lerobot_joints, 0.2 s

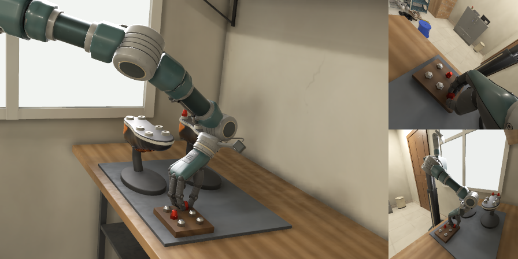R joints 75 52 -118 53 -70 90 3, 434 -460 40, 1 -1 -100, -99 11 -1, 13, tips 15 32 124, 24 60 125, 6 59 126, -10 40 63, -21 39 57. Torso joints 749. Base. Camera -385 -1273 533, 69 68 -25, 72 -69 10
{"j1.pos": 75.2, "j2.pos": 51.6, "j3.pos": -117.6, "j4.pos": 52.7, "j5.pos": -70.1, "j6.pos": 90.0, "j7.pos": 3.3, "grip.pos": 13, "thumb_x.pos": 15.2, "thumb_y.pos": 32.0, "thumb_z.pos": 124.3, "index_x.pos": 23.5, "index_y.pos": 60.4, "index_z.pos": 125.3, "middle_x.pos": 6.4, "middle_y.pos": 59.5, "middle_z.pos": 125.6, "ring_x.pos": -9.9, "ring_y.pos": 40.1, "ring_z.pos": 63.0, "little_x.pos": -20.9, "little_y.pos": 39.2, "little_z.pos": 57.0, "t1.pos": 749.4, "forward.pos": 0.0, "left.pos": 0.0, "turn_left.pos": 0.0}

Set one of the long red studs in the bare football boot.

{"j1.pos": 76.9, "j2.pos": 52.6, "j3.pos": -117.7, "j4.pos": 54.8, "j5.pos": -71.0, "j6.pos": 91.0, "j7.pos": 3.5, "grip.pos": 0, "thumb_x.pos": 15.7, "thumb_y.pos": 38.9, "thumb_z.pos": 122.6, "index_x.pos": 23.6, "index_y.pos": 57.1, "index_z.pos": 124.4, "middle_x.pos": 6.3, "middle_y.pos": 55.9, "middle_z.pos": 124.3, "ring_x.pos": -9.9, "ring_y.pos": 40.1, "ring_z.pos": 60.6, "little_x.pos": -20.9, "little_y.pos": 39.2, "little_z.pos": 55.0, "t1.pos": 749.4, "forward.pos": 0.0, "left.pos": 0.0, "turn_left.pos": 0.0}
